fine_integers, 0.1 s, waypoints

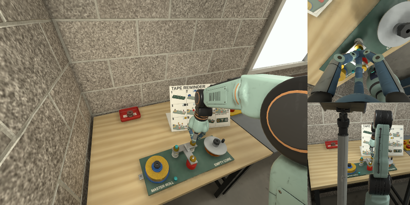R 450 -30 101, -1 0 -100, -86 -51 1, 0, tips 0 -7 147, 7 4 147, -7 4 147. Base. Camera 65 205 619, 81 -5 -58, -6 -100 0
45017,-3012,10069,27283,-15491,-82,0,0,-691,14724,682,395,14719,-651,408,14711,0,0,0

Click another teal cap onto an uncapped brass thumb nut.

45017,-3012,9069,27282,-15489,-79,0,0,9,14324,-218,-105,14219,249,-92,14211,-25,-1,-1
